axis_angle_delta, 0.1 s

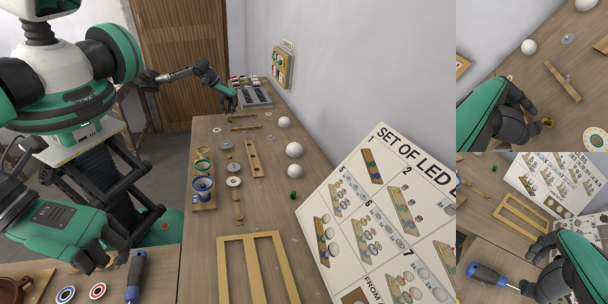R 506 -276 955, 1 0 -100, 89 45 1, 32, tips 15 23 124, 24 71 125, 6 70 125, -10 40 66, -22 39 59. L 357 458 861, -1 0 -100, -89 -46 1, 2, tips 15 -34 125, 16 -60 126, 7 -44 75, -10 -40 66, -21 -39 60. Base. Camera 797 -351 1297, -40 71 -58, 89 46 -6

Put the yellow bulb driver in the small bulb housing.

right position: 0.0 0.0 0.0; gripper: 3.2; thumb: 0.0 0.0 0.0; index: 0.0 0.0 -0.1; middle: 0.0 0.0 0.0; little: 0.0 0.0 0.0
left position: 0.0 0.1 -0.2; rotation: 0.19 -0.17 0.97 0.7; gripper: 0.2; thumb: 0.0 0.0 0.0; index: 0.0 0.0 0.0; middle: 0.0 0.0 0.0; ring: 0.0 0.0 0.0; little: -0.1 0.0 -0.1
